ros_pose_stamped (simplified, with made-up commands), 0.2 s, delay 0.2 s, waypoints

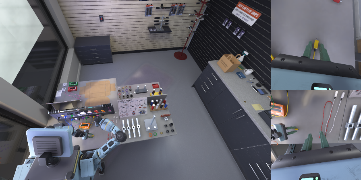R 411 -313 247, 7 2 -100, 20 -98 -1, 26. L 363 -131 16, -6 -61 -79, -100 9 0, 26. Base. Camera -70 -601 1642, 56 -11 -82, -15 -99 3
right_pose: {position: {x: 0.4109, y: -0.3134, z: 0.2471}, orientation: {x: -0.994, y: -0.099, z: -0.036, w: 0.007}}
right_gripper: {position: 0.0258}
left_pose: {position: {x: 0.3632, y: -0.1310, z: 0.0156}, orientation: {x: 0.638, y: -0.699, z: 0.218, w: 0.239}}
left_gripper: {position: 0.0257}
base: {forward: 0.0000, left: 0.0000, turn_left: 0.000}

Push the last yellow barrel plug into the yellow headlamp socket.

right_pose: {position: {x: 0.4117, y: -0.3132, z: 0.2478}, orientation: {x: -0.994, y: -0.099, z: -0.039, w: 0.009}}
left_pose: {position: {x: 0.3629, y: -0.1330, z: 0.0136}, orientation: {x: 0.634, y: -0.702, z: 0.220, w: 0.236}}
left_gripper: {position: 0.0258}
base: {forward: -0.0003, left: -0.0001, turn_left: 0.000}
